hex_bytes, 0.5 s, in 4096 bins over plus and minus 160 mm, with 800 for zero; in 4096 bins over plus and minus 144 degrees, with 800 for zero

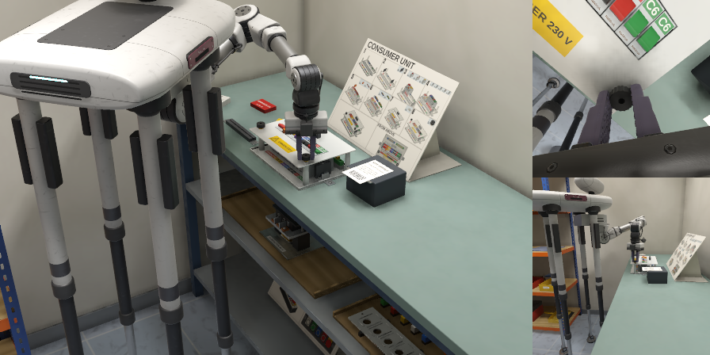R 82 981 1824, 0 100 -1, 100 0 0, 23. Base. Camera 1077, -1 50 87, 100 3 0

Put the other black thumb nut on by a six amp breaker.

8017F88147FB8018FADF0800800800
